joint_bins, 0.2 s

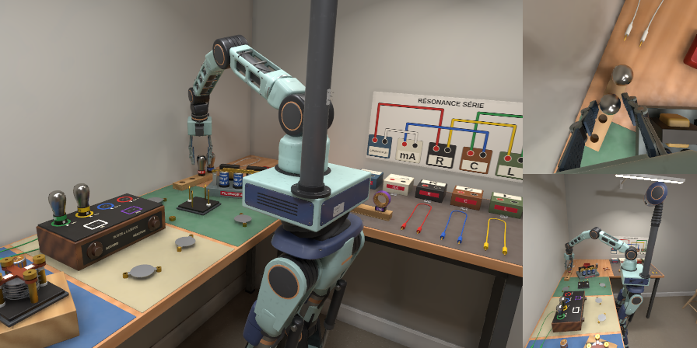R joints 10 61 -14 64 8 46 24, 683 -231 97, 15 -16 -98, -70 -71 1, 54. Torso joints 434. Base. Camera -499 839 536, 59 -75 -30, -78 -63 3

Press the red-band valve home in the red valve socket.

128 128 128 128 128 129 128 52 128 128 128 128
